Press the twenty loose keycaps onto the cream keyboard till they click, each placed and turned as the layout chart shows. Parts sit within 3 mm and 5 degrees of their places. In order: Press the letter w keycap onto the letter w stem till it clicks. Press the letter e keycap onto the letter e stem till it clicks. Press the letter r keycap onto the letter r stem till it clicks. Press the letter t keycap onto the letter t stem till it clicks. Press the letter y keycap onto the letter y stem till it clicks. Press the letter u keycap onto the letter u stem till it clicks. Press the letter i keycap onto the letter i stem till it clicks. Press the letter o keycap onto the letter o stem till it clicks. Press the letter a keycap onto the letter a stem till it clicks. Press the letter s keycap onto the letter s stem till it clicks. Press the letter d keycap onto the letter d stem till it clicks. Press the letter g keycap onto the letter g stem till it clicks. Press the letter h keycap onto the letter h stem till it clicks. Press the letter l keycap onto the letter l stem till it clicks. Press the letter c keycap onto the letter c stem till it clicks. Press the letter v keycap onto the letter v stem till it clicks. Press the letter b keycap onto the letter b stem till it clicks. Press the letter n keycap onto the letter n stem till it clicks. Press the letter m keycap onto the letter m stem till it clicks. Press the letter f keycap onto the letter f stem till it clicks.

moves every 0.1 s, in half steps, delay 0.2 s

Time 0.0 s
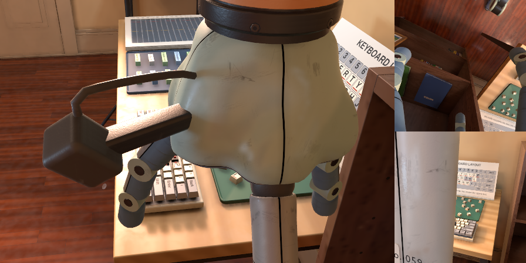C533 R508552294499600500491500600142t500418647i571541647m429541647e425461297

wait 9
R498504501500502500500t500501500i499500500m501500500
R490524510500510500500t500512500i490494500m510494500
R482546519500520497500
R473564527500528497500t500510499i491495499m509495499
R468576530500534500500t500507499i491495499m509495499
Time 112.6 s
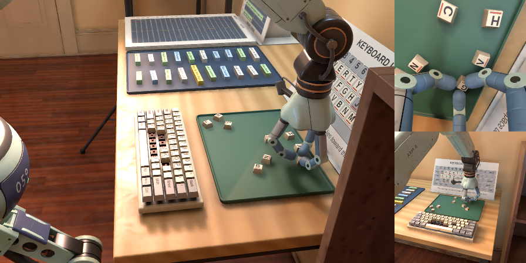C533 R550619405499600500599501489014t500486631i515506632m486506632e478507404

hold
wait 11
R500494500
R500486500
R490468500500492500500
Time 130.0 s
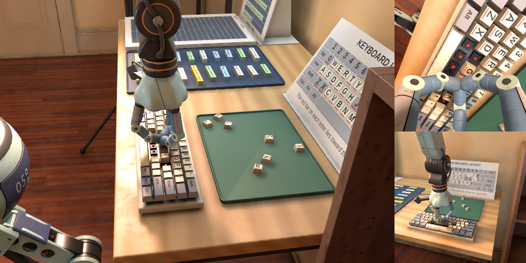C533 R484611409499600500598501519000t500493633i507503633m494503633e443471406

R555468543498446501500t500489500i507505499m492506499
R581480563500420500500t500484500i512508500m486510500
R596496572500408500500i512508501
R596510572500408500500
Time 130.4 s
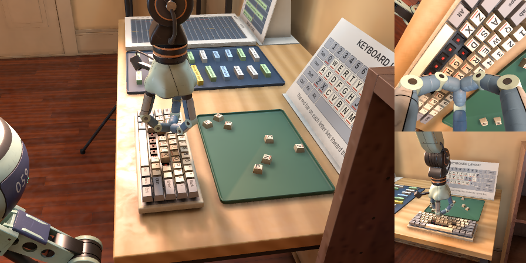C533 R490606414499600500592501540002t500490632i508504631m493503631e443471407

R589524567502412499500t500498500m497501501
R578536560502422499500m499500500
R547540537502452499500
R520538515502480499500
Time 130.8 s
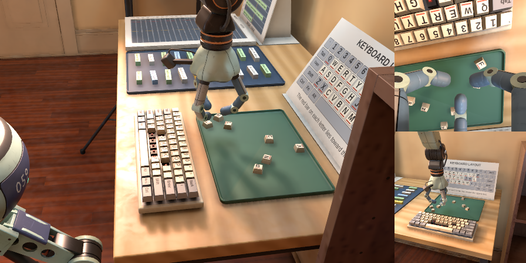C533 R511608430498600499545501589030t500477633i519511632m480512633e455480414

R504524502
hold
hold
hold
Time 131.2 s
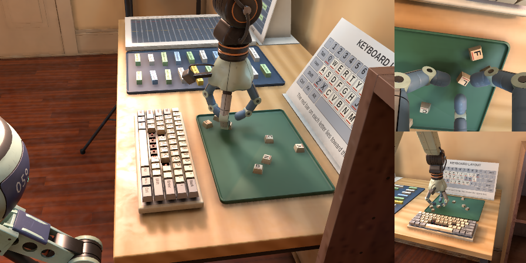C533 R517615435499600500524501597030t500477633i520512632m480512632e462487418

R499512498t500506500i496498500m504497500
R499522498
R499518498i496498500m504498500
Rt500504500i496497500m504498500
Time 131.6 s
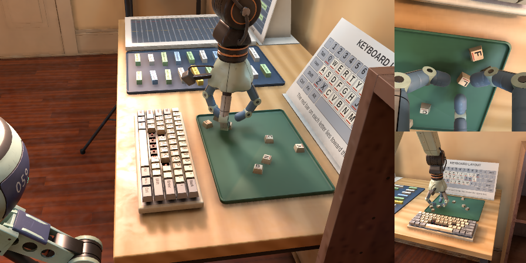C533 R517616434499600500525500597028t500478633i519511632m481511632e462488418

Rt500503500i496497500m504498500
Rt500499500i499499500m501499500
Rt500501498i497498498m504498498
hold
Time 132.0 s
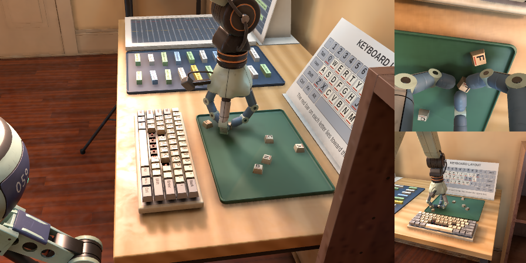C533 R517619434499600500525500597018t500484633i515509632m485509633e463489418

Rt500503499i496498498
Ri496499498
Rt500501500
hold
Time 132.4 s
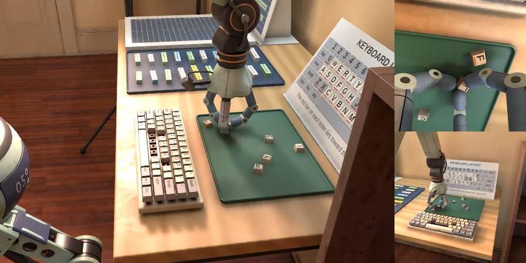C533 R517619434499600500525500597015t500485631i515507632m486507633e463489418

R500498500
R500494500
R500486500
R494468492500498500500
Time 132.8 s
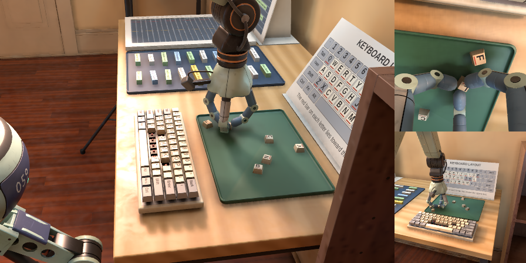C533 R517618434499600500525500597014t500486631i515507632m486507633e463489418

R483452478500496500500
R464448452500488500500
R446456425500482500500
R436470413500478500500
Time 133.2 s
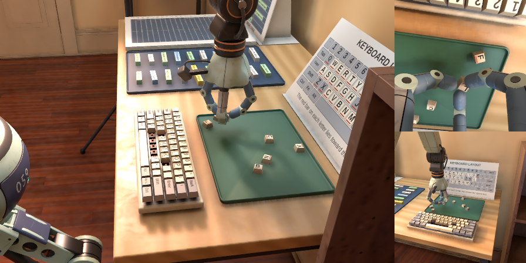C533 R514610431499600500522500597014t500486631i515507632m486507633e459484416

R432484411498478501500
R432496411498476501500
R434504410498476501500
R437514414498478501500
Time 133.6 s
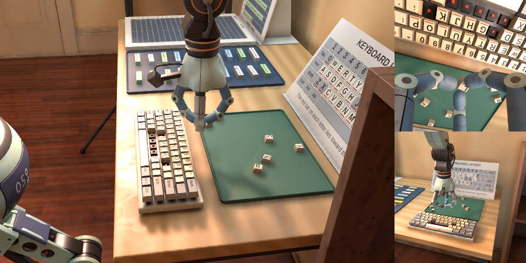C533 R500605412500600500506500600014t500486631i515507632m486507633e448474408

R445522424498482501500
R463526450498488501500
R484524480498494501500
R495522494
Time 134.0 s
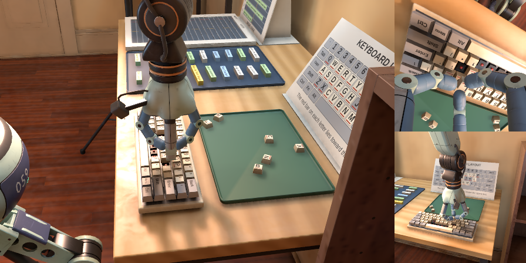C533 R487608395500600501491499600014t500486631i515507632m486507633e442470401

R499520498500500500500
hold
hold
hold
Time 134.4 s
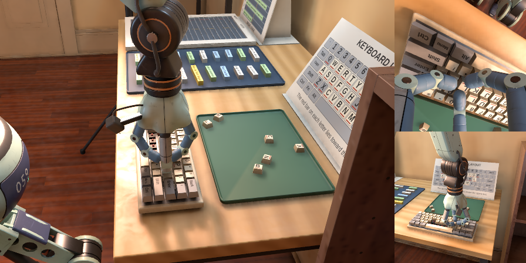C533 R486613394499600500489499599014t500486631i515507632m486507633e445472400

R503500500t500499500i497500498
Rt500496501i500501499m500501499
Rt500494501i503503500m497503500
Rt500494501i504504501m496504500
R500496500
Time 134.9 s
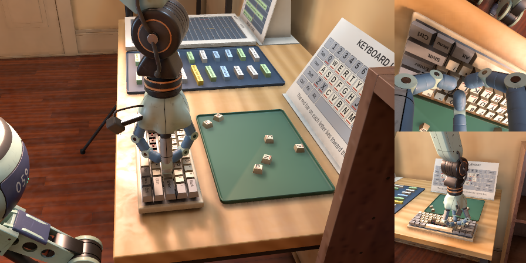C533 R486612394499600500489500599015t500485631i515507632m486507632e446472400

R500494500
hold
R500498500
hold
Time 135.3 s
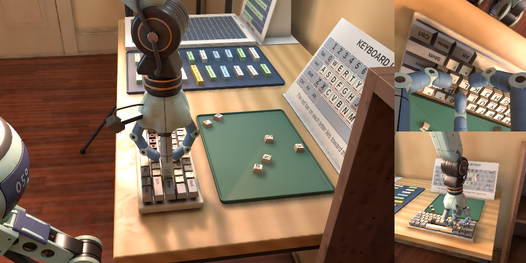C533 R486612394499600500489500599026t500479632i518510633m482511633e445472400

hold
R500500503t500506500i495497500m504497500
R499500506
R498500507m504497500
R498498507t500504500i495497500m504497500
Rt500503500i495497500m504498500
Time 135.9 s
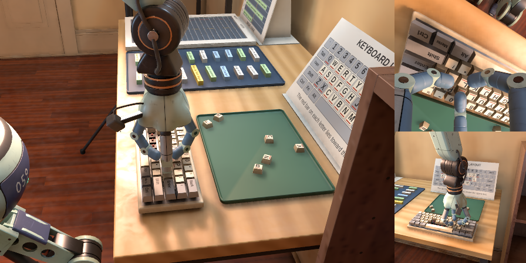C533 R486612394499600500489500599019t500483632i515509633m484509633e445472400

R500500503t500504500i495497500m505498500
R500502503t500504500i495497500m505498500
R498504501t500504500i495497500m505497500
R500506500t500504500i495497500m504497500
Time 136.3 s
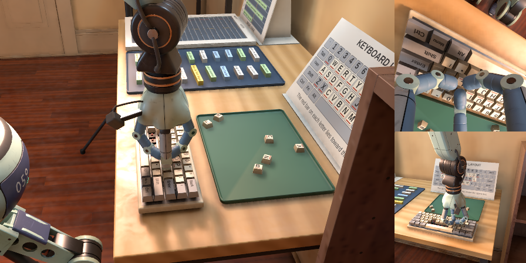C533 R486611395499600500490500599008t500488632i510506633m489506633e445472400

R500510500t500505500m505497499
R500512500t500501500i498499499m501499499
R500516500t500502498i495498497m504498497
R500522500t500503497i494497496m506497496
